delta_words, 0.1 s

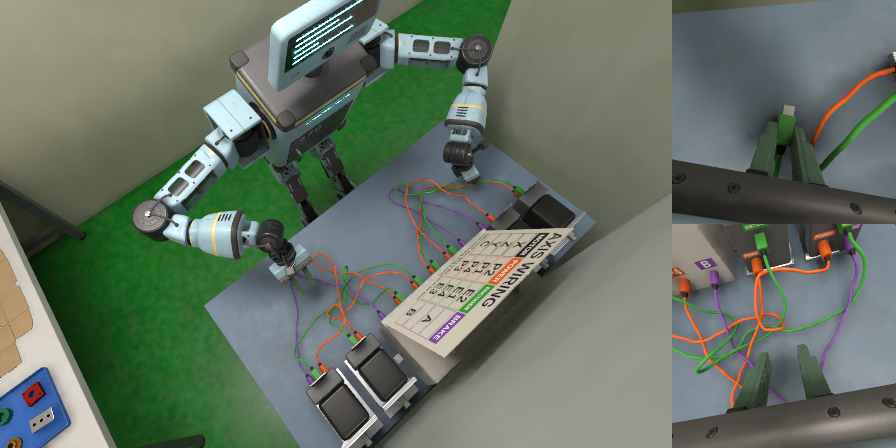R -159 1065 310, 37 82 -44, -76 0 -65, 31. L 421 1168 743, 48 87 14, 28 0 -96, 17. Base. Camera 1198, -6 90 43, 100 7 0

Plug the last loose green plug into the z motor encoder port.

R right 0 L left 10 up 35 near 4 cw 7 close 16 B500500500
